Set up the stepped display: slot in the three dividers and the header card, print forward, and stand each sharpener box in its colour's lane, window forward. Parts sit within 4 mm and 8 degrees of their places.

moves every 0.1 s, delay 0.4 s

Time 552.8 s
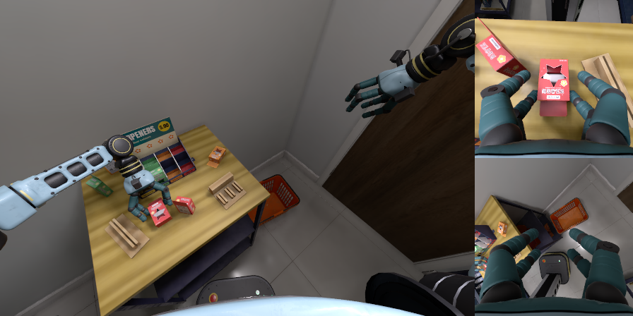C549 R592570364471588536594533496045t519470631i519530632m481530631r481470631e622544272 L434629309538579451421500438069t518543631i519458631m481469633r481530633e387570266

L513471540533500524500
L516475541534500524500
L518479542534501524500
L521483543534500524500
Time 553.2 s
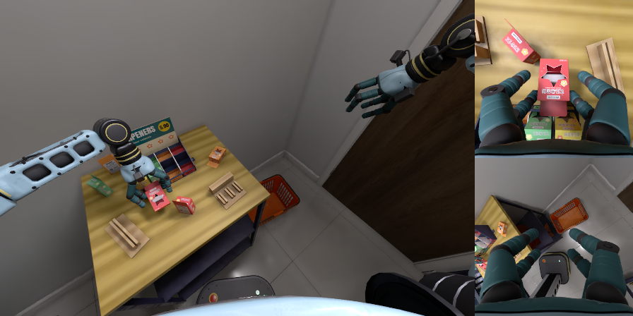C549 R592570364471588536594533496045t519470631i519530632m481530631r481470631e622544272 L435618318519595476420500439069t518543631i519458631m481469633r481530633e384563266

L523488543534500525500
L526495541533500524500
L526502538532501523500e537502533
L523509530528501520500e536506528
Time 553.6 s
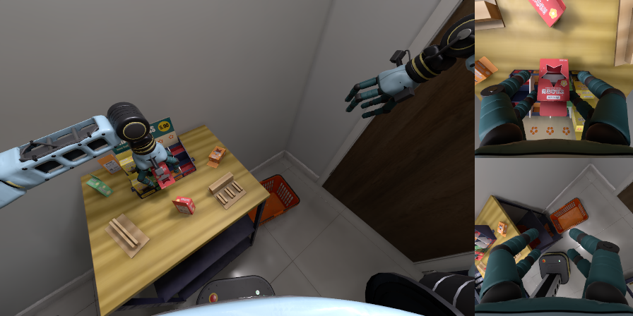C549 R592570364471588536594533496045t519470631i519530632m481530631r481470631e622544272 L439610333491599513420501440069t518543631i519458631m481469633r481530633e388559272

L518512523523501517500
L511513513516500512500
L505511506510500507500
L501507501
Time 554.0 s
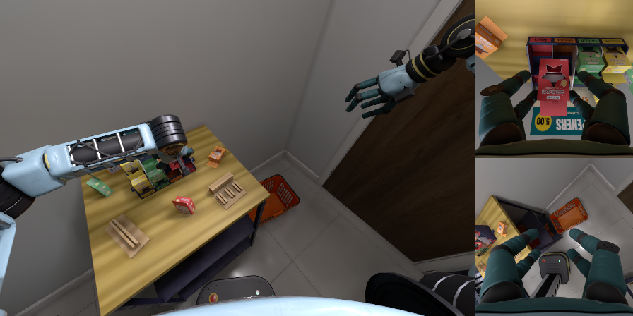C549 R592570364471588536594533496045t519470631i519530632m481530631r481470631e622544272 L446609347466582546420500440069t518543631i519458631m481469633r481530633e397559282

hold
hold
hold
hold
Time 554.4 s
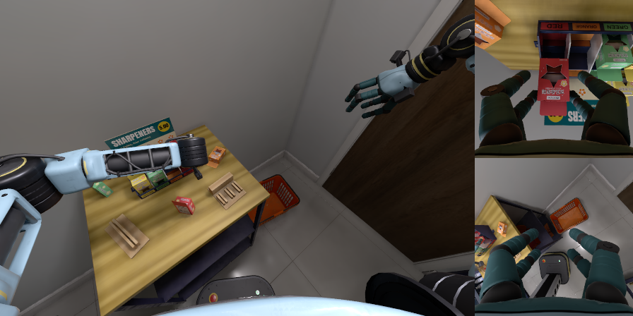C549 R592570364471588536594533496045t519470631i519530632m481530631r481470631e622544272 L450612353456567560420501440069t518543631i519458631m481469633r481530633e406562288

hold
hold
L498500499
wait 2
L499501498
L499503497500501500500
L499508497
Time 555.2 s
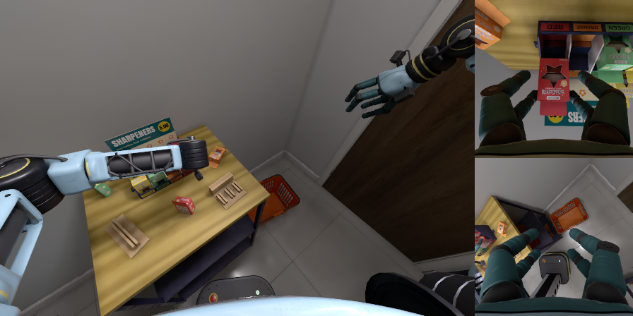C549 R592570364471588536594533496045t519470631i519530632m481530631r481470631e622544272 L450613353456567560420501440069t518543631i519458631m481469633r481530633e406562288

L499514497501501499500
L499521498
L499525498
L499524498
L499521498
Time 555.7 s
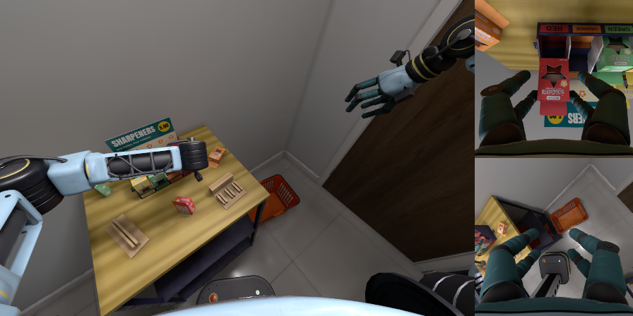C549 R592570364471588536594533496045t519470631i519530632m481530631r481470631e622544272 L450614353456567560419500441069t518543631i519458631m481469633r481530633e406563288

L499517499
L499514499
L499510499
L500507499
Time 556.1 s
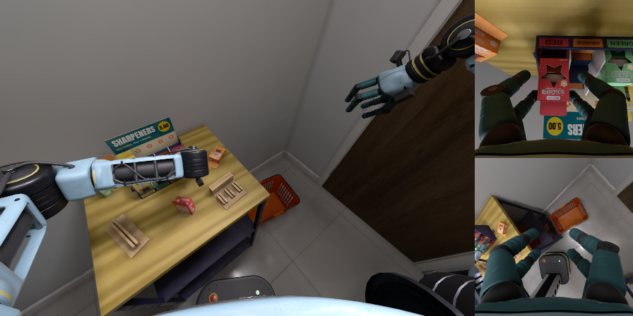C549 R592570364471588536594533496045t519470631i519530632m481530631r481470631e622544272 L450621352457567561419502441069t518543631i519458631m481469633r481530633e406566287

hold
hold
hold
hold
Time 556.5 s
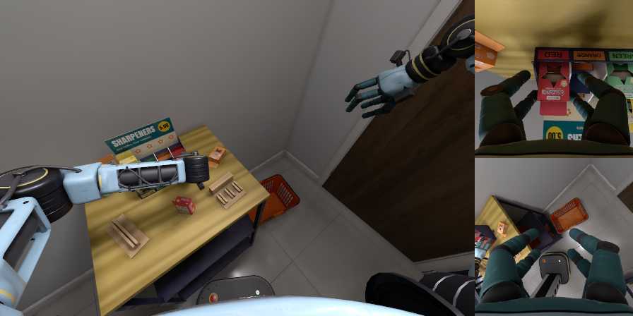C549 R592570364471588536594533496045t519470631i519530632m481530631r481470631e622544272 L450626352457567561419502441069t518543631i519458631m481469633r481530633e407569287

Lm500490500r500510500
hold
Lm500490500r500510500
Lm500495499r500506499
Lm500499499r500502499
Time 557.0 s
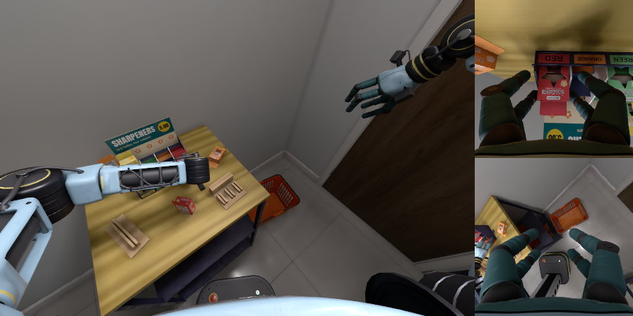C549 R592570364471588536594533496045t519470631i519530632m481530631r481470631e622544272 L450627352457567561419502441069t518543631i519458631m481468633r481532633e407569287

Lr500500499
Lm500501499r500499499
Lm500501499
hold
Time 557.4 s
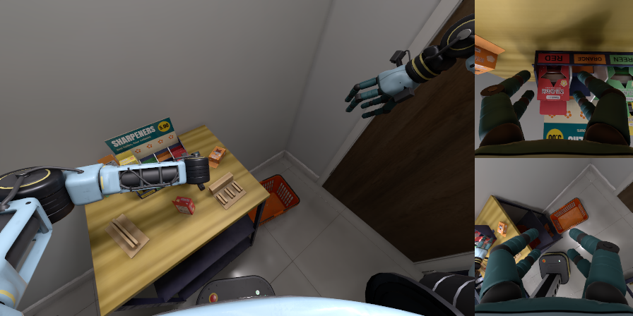C549 R592570364471588536594533496045t519470631i519530632m481530631r481470631e622544272 L450627352457567561419502441069t518543631i519458631m481460632r481540631e407569287

hold
L499495499
L499491499
L499485499
L499483499
L499483499
L499485498e499491502
L499490499
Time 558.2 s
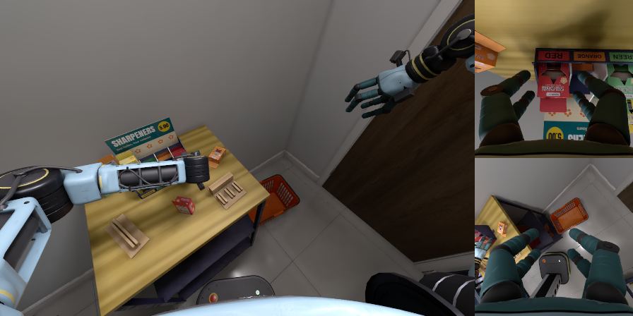C549 R592570364471588536594533496045t519470631i519530632m481530631r481470631e622544272 L450626352457567561419502441069t518543631i519458631m481460631r481540631e407569287

hold
L499498499
hold
hold
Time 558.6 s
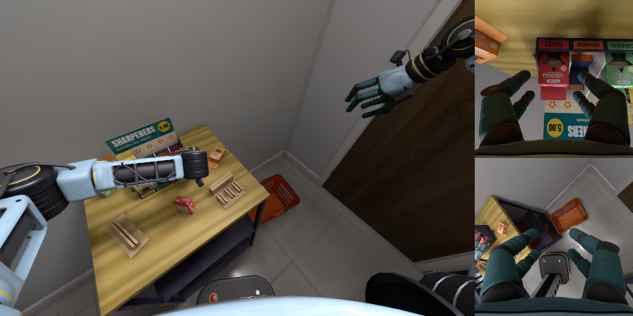C549 R592570364471588536594533496045t519470631i519530632m481530631r481470631e622544272 L450621352457567561419502441069t518543631i519458631m481460631r481540631e406567287

L498496498500499499500t500494500i500506500m500506500r500494500
L496490497500498497500t500488500i500512500m500512500r500488500
L492480493501495493500t500488500i500512500m500512500r500488500
L486469489501490489500t500488500i500512500m500505500r500494500
L476458484502485484500t500495500i500505500m500505500r500495500
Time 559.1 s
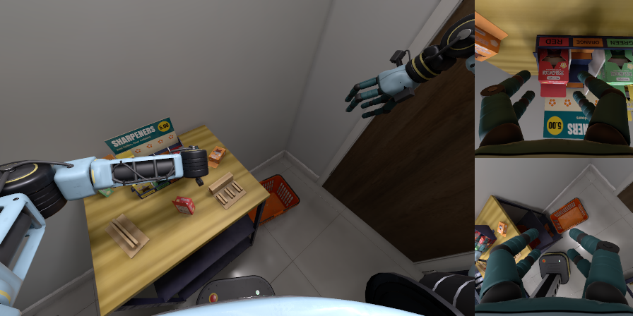C549 R592570364471588536594533496045t519470631i519530632m481530631r481470631e622544272 L450620352457567561419502441066t518542631i519459631m481461631r481539631e406565287

L466451480502480480500m500501500r500499500
L455449477502476477500t500498500i500504499m500506499r500494499
L446450476501474475500t500499500i500501500m500501500r500499500e458481459
L438455477501472475500t500497499i500505499m500504499r500496499e459481453
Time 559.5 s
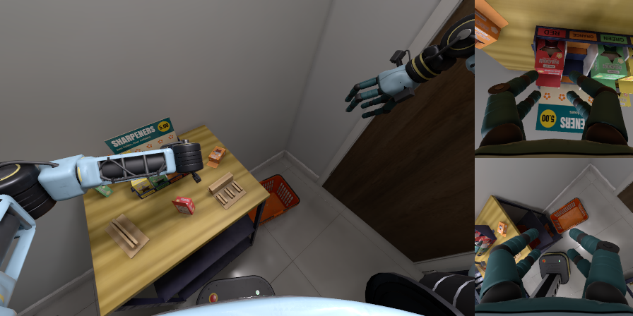C549 R592570364471588536594533496045t519470631i519530632m481530631r481470631e622544272 L447613350459570559424509436040t518528631i519471631m481471631r481529631e403564285

L432460480500471476500t500499500i500501500m500501500r500500501e464483451
L428467485500470477500m500500501r500500501e470486452
L425474491499469478500m500499500r500501500e478488459
L423483499499468479500
